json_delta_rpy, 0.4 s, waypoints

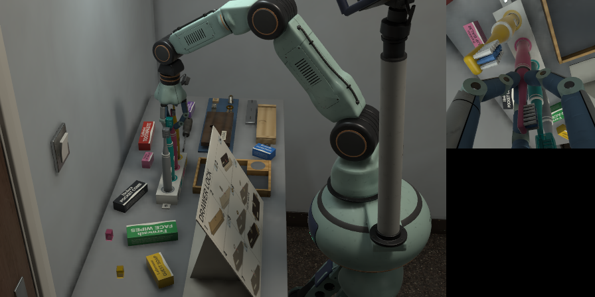R 506 -208 192, 2 -1 -100, -60 80 -2, 6, tips 0 -9 146, 11 7 145, -9 6 146. Base. Camera 224 1356 1099, 7 -84 -53, -100 -8 0

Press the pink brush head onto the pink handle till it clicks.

{"arm": {"position": {"x": -0.2, "y": 0.0, "z": -0.5}, "rotation": {"roll": 0.0, "pitch": 0.1, "yaw": 0.0}, "grip": 0.19, "thumb": {"thumb_x": 0.0, "thumb_y": -13.9, "thumb_z": 0.2}, "index": {"index_x": 10.1, "index_y": 5.8, "index_z": 0.6}, "middle": {"middle_x": -10.5, "middle_y": 5.7, "middle_z": -0.3}}}
